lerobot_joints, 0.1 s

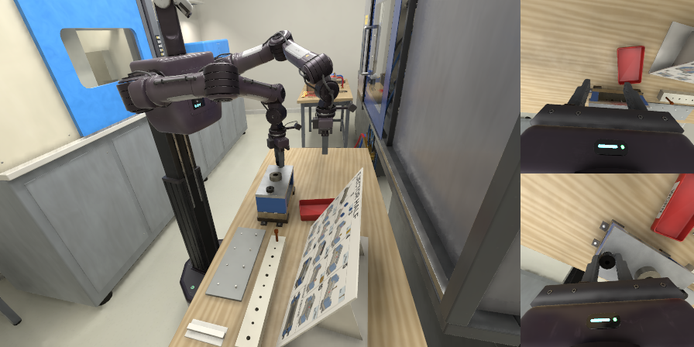R joints 95 -7 -109 86 -70 7 135, 400 99 149, 0 0 -100, 74 -67 0, 29. L joints 107 14 -118 69 -73 24 -21, 589 106 237, 0 0 -100, 25 -97 0, 62. Torso joints 855. Base. Camera 806 -740 624, -45 75 -49, 88 47 -10
{"right_j1.pos": 95.3, "right_j2.pos": -6.6, "right_j3.pos": -109.5, "right_j4.pos": 85.5, "right_j5.pos": -70.4, "right_j6.pos": 6.6, "right_j7.pos": 134.5, "right_grip.pos": 26, "left_j1.pos": 107.1, "left_j2.pos": 13.6, "left_j3.pos": -118.4, "left_j4.pos": 68.5, "left_j5.pos": -73.0, "left_j6.pos": 23.9, "left_j7.pos": -21.3, "left_grip.pos": 56, "t1.pos": 855.4, "forward.pos": 0.0, "left.pos": 0.0, "turn_left.pos": 0.0}

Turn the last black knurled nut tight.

{"right_j1.pos": 93.3, "right_j2.pos": -6.3, "right_j3.pos": -108.3, "right_j4.pos": 84.8, "right_j5.pos": -71.8, "right_j6.pos": 4.7, "right_j7.pos": 147.8, "right_grip.pos": 21, "left_j1.pos": 106.7, "left_j2.pos": 13.6, "left_j3.pos": -118.5, "left_j4.pos": 68.6, "left_j5.pos": -72.6, "left_j6.pos": 23.5, "left_j7.pos": -21.2, "left_grip.pos": 56, "t1.pos": 860.6, "forward.pos": 0.0, "left.pos": -0.2, "turn_left.pos": 0.0}
